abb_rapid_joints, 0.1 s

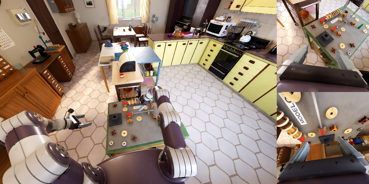R joints 7 79 -2 58 -138 -58 55, 589 -129 175, 0 57 -82, -100 0 0, 94. L joints 41 19 56 75 -116 -53 -141, 454 316 286, 47 -54 -70, -76 -65 0, 94. Torso joints 835. Base. Camera 24 -15 953, 69 -14 -71, -19 -98 0
T_ROB_R: MoveAbsJ [7.4,79.3,-2.2,58.5,-137.7,-57.9,55.0], vmax, fine, tool0;
T_ROB_R: g_MoveTo 94.0;
T_ROB_L: MoveAbsJ [40.8,18.5,55.6,75.4,-116.3,-53.2,-141.2], vmax, fine, tool0;
T_ROB_L: g_MoveTo 94.0;
Set_torso [834.6];
Set_base [0.0,0.0,0.0];

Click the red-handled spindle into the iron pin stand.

T_ROB_R: MoveAbsJ [7.5,78.6,-1.7,58.6,-137.8,-58.0,55.1], vmax, fine, tool0;
T_ROB_L: MoveAbsJ [40.8,18.2,55.1,75.9,-116.4,-53.3,-140.9], vmax, fine, tool0;
Set_torso [828.5];
Set_base [0.1,0.0,0.0];
